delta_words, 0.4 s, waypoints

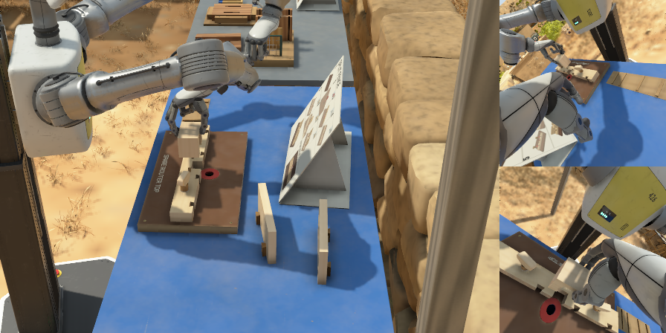R -177 974 1701, 0 100 -1, -100 0 5, 50, tips 13 17 134, 26 84 135, 7 84 136, -11 47 60. L 11 950 2093, 0 100 0, 55 0 84, 19, tips 16 -25 122, 17 -76 124, 7 -47 80, -11 -44 71. Camera 1923, -1 54 84, 100 1 0

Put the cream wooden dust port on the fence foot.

R left 3 down 30 away 4 tipaway 1 cw 1 close 15t502523495i499487498m499487497r500500500 L near 1 tipaway 0t500500500i500500500m500500500r500500500
